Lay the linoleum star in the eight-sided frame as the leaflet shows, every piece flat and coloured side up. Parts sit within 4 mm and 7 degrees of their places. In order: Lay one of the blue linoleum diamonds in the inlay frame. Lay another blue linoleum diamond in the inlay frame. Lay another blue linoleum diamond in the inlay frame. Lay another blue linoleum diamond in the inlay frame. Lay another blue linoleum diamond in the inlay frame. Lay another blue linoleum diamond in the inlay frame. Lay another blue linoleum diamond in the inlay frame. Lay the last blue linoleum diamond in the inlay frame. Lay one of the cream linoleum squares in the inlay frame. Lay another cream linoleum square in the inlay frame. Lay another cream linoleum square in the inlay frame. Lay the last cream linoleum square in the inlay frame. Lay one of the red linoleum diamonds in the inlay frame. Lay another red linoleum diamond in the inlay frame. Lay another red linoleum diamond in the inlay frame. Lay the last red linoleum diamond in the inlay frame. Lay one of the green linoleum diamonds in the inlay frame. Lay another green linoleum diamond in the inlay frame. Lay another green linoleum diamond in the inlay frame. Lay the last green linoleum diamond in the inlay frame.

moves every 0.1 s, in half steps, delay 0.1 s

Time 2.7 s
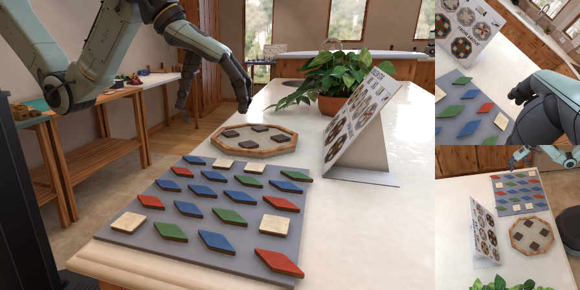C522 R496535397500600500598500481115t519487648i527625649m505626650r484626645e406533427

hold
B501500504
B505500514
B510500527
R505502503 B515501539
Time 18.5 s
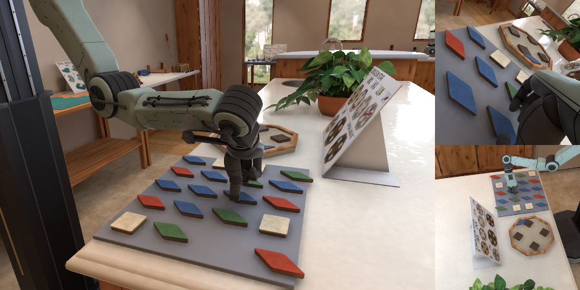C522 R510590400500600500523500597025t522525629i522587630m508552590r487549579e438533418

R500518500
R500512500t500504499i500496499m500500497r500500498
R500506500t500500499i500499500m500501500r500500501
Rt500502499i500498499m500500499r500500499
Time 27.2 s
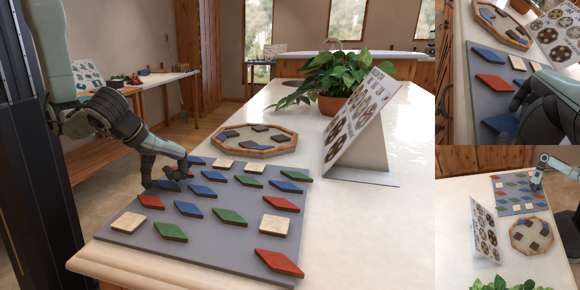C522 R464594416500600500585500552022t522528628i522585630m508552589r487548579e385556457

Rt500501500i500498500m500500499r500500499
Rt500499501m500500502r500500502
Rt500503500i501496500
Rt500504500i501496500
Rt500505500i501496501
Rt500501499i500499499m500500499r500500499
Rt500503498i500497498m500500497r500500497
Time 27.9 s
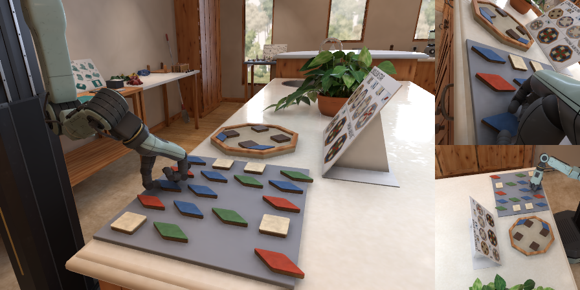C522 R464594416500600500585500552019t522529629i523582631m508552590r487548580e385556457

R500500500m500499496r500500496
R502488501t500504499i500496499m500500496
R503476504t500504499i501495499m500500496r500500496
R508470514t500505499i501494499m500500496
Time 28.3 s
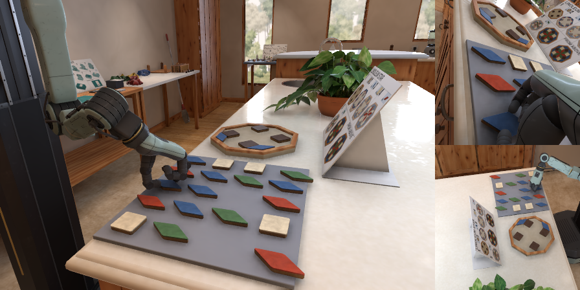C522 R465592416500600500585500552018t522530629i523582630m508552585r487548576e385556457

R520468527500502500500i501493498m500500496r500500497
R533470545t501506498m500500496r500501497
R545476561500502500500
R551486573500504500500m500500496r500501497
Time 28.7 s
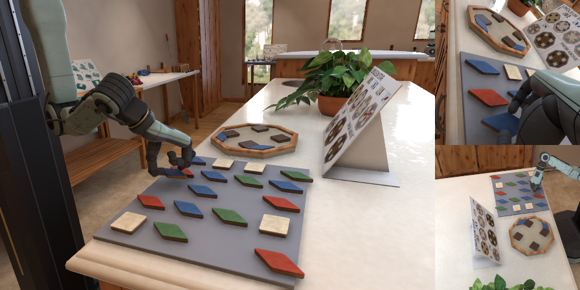C522 R469586422500600499586500551018t522530629i523582631m508552581r487549572e385556456

R556492581
R557496583501502498500t500507498m500501497r500501497
R558498582501504498500
R560500583
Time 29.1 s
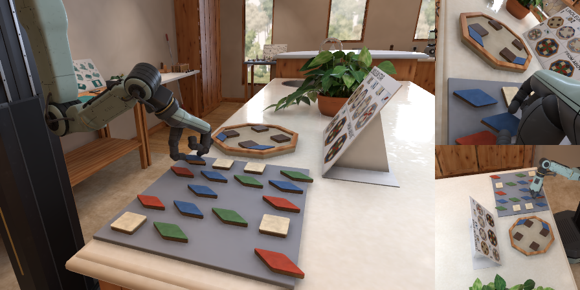C522 R481584439499600499587501549018t523530629i523581631m508553577r487550569e385556456

R559500584501502498500m500501499r500501499
R559500584501504498500
R559502584
R560502583504502497500
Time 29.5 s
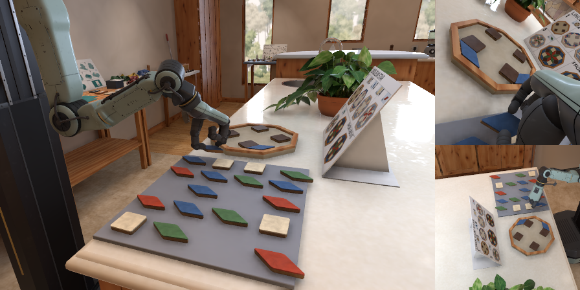C522 R496584460499600498588502547019t523530629i523581631m508554575r487551567e394556455

R556504581504504497500
R550508571501504498500
R541510559
R528508540501502498500
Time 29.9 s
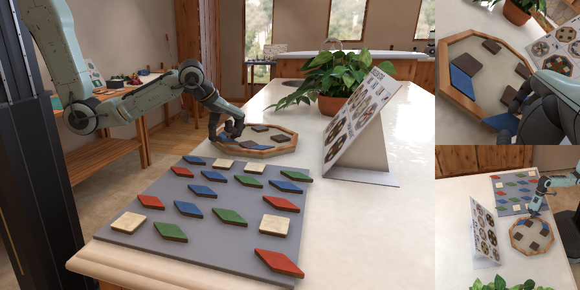C522 R506585475499600499589501545019t523530629i523581631m508554575r487551567e401555456

R517508523
R509504509
hold
hold
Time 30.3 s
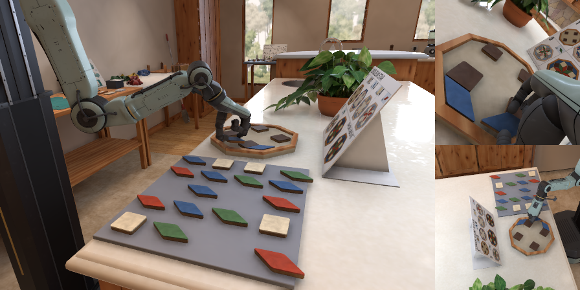C522 R511586481500600499590501544019t523530629i523581631m508554575r487551567e404554457

R498508499503502499500
R498514499
R498514499501502498500
R501512498
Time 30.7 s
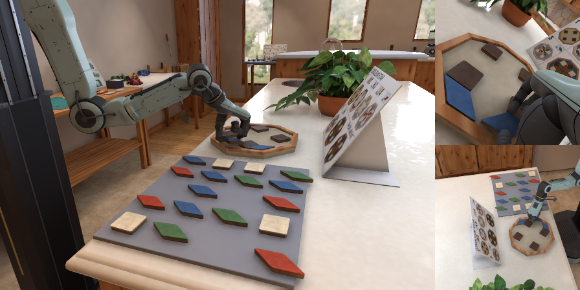C522 R510588481500600500590500543019t523530629i523581631m508554575r487551567e403555457

R501512498
R499510497t500505498i501495498
Rt500502499i500498499
Rt500499500i500501500
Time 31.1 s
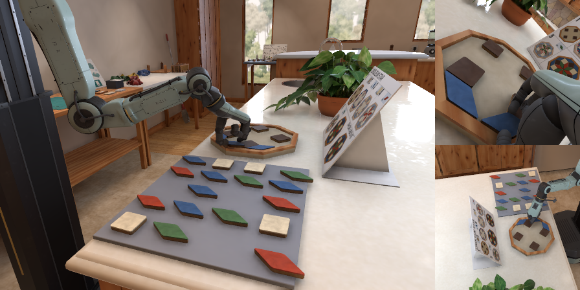C522 R511590481501600500590499543019t523530629i523582631m508554575r487551567e402555457

R500500500
Rt500498500i500501500
Rt500498500i500502500
hold
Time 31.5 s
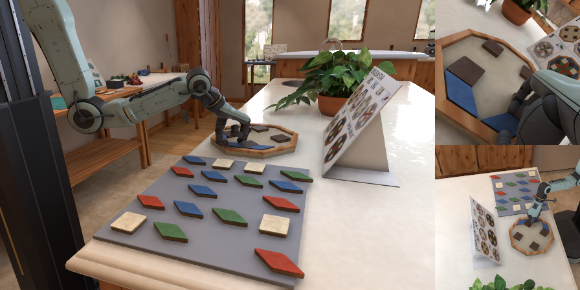C522 R511591481501600500590499543022t522528629i523583631m508554575r487551567e402555457

hold
hold
R501492498
R498484495t500499500i499502500
R493478483t500498500i499503500m500499506r500498505
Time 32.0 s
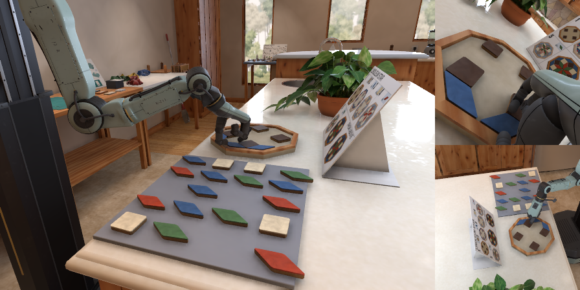C522 R511589481501600500590499543023t522527629i523584631m508554575r487551567e402555457

R489478467m500499507r500499506
R482480445m500500507r500500508
R475484425499498502500m500500507r500499507
R470490409m500500506
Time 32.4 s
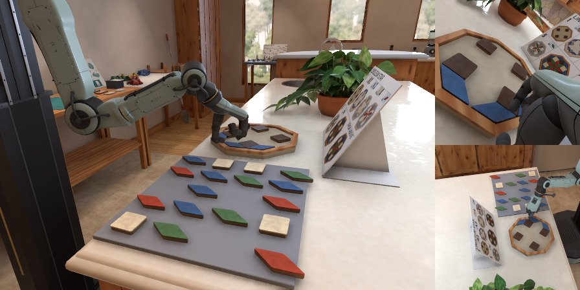C522 R507584469501600500590499543026t522525629i522587631m508553584r487550576e400555455

R468496399m500499506r500498504
R468498396
R467500398
R468502396499498502500
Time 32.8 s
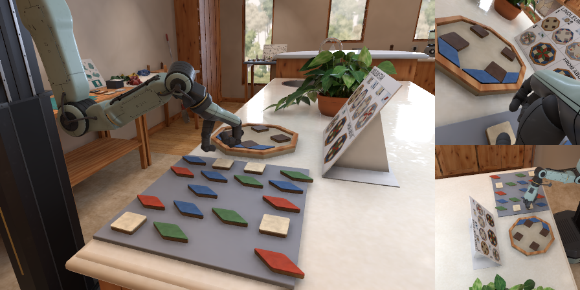C522 R500584449501600501590499543025t522525629i522587631m508552589r487548580e397555453

R468502396
R468500396
R468500396
R468500396
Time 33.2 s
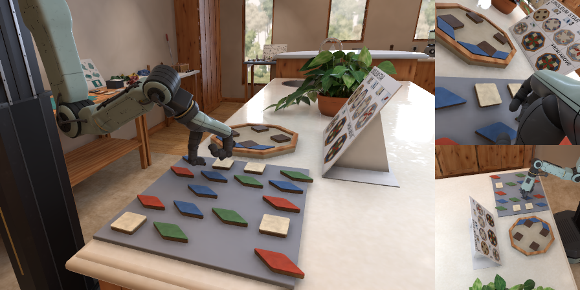C522 R493584426501600501590499544025t522525629i522587631m508552590r487548580e397555449

R468500396499498502500
R466502395
R468504396
R472508410
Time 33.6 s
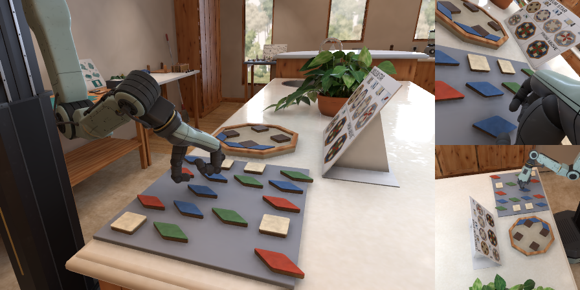C522 R484584400501600501589499545025t522525629i522587631m508552590r487548580e402553439

R478510427
R486508451497498501500
R490506472
R496504486
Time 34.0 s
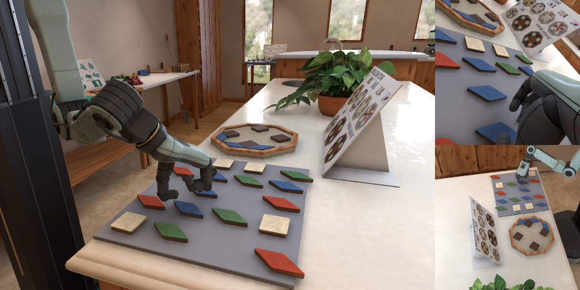C522 R481586388501600501589499546025t522525629i522587631m508552590r487548580e404552433

hold
hold
hold
R501514503
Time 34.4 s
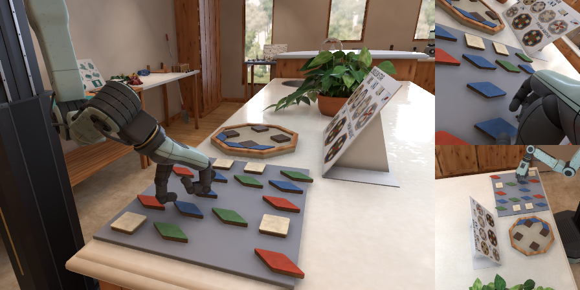C522 R481586387500600500589500546025t522525629i522587631m508552590r487548580e404552433

R501526503499502502500
R501528503
R499524502t500502500i500498500
R500518500t500503499i500498499
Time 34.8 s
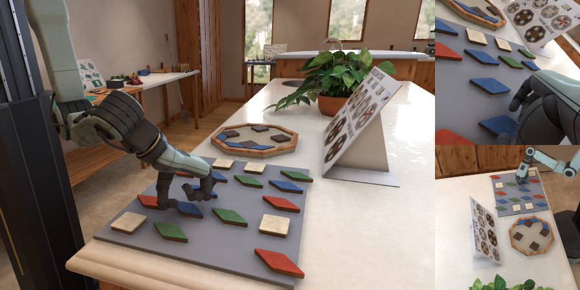C522 R481592388499600500589501545025t522526629i522587631m508552590r487548580e403552435

R500512500t500505499i501496499m500500497r500501497
R500506500t500500499i500499500m499500500r500501500
R500502500t500501500i500498500m500500499r500500499
Rt500499500i500501500m500500502r500500502
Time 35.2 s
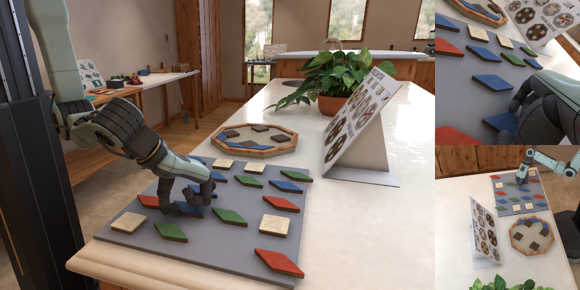C522 R481594388500600500589500545021t522528628i523584630m508552588r487549578e403552435

Ri500498500
Rt500503500i501495500m500500501r500500501
Rt500504500
Rt500503500i501495500
Rt500501499i500499499m500500499
Rt500504498i500497498m500500497r500500497
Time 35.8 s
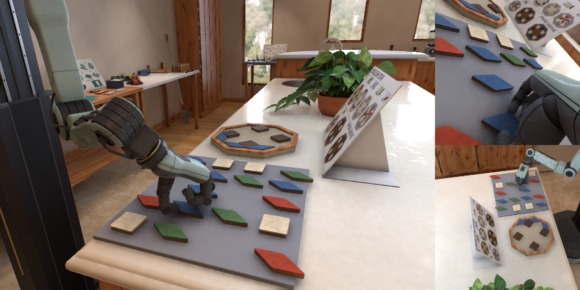C522 R481594388500600500589500545019t522529629i523581631m508552590r487549580e403552435

R500500500t500506498i500495497m500500496r500500496
R502488501500502500500m500500496
R503476504500504500500i501493498m500500496r500500497
R510468515500512500500m500500496r500500497
